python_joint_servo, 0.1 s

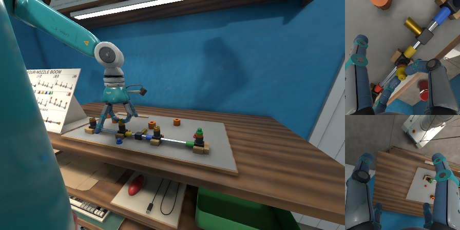R joints 123 34 -79 78 123 -98 -18, 417 -22 360, 0 0 -100, 0 100 0, 126, tips 0 -73 123, 72 0 123, 0 72 123, -72 0 123. L joints 52 116 -74 132 -87 59 -37, 267 478 75, 0 1 -100, 39 -92 -1, 15, tips 0 15 111, 80 0 120, 0 -14 111, -87 0 116. Torso joints 420. Base. Head 47 19. Camera 140 68 235, 64 69 -33, 73 -68 0
right.servo_j([2.144, 0.593, -1.384, 1.355, 2.148, -1.703, -0.319])
right.gripper.move(0.126)
right.move_thumb(0.000, -0.073, 0.123)
right.move_index(0.072, 0.000, 0.123)
right.move_middle(0.000, 0.072, 0.123)
right.move_ring(-0.072, 0.000, 0.123)
left.servo_j([0.902, 2.023, -1.294, 2.299, -1.512, 1.033, -0.654])
left.gripper.move(0.015)
left.move_thumb(0.000, 0.015, 0.111)
left.move_index(0.080, 0.000, 0.120)
left.move_middle(0.000, -0.014, 0.111)
left.move_ring(-0.087, 0.000, 0.116)
torso.move(0.420)
base.move(0.000, 0.000, 0.000)
head.move(0.820, 0.331)

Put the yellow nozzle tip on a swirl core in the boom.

right.servo_j([2.145, 0.592, -1.384, 1.354, 2.148, -1.704, -0.320])
left.servo_j([0.902, 2.023, -1.294, 2.296, -1.509, 1.035, -0.658])
left.move_thumb(0.000, 0.016, 0.111)
left.move_middle(0.000, -0.015, 0.112)
left.move_ring(-0.086, 0.000, 0.117)
